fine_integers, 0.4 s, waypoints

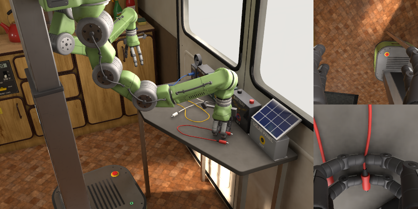R 480 -421 -3, 0 0 -100, 80 61 0, 0, tips 19 -8 130, 18 6 130, -18 12 129, -18 -12 130. L 415 345 74, 0 0 -100, 0 -100 0, 126, tips 18 74 147, 18 -74 147, -18 -74 147, -18 74 147. Base. Camera -199 -1297 802, 35 78 -51, 90 -44 -6
47951,-42103,-300,13951,28140,-10,0,1873,-771,13014,1842,568,13022,-1842,1165,12938,-1842,-1241,12965,41530,34508,7377,-31407,10,26,12610,1842,7401,14657,1842,-7408,14653,-1842,-7408,14653,-1842,7408,14653,0,0,0

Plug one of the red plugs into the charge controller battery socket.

47920,-41732,251,13945,28137,-20,12,1873,817,11836,1842,-1855,11052,-1842,-1180,11305,-1842,1161,11294,41525,34483,7392,-31413,10,24,12610,1842,7401,14657,1842,-7409,14653,-1842,-7409,14653,-1842,7409,14653,-43,-30,-3
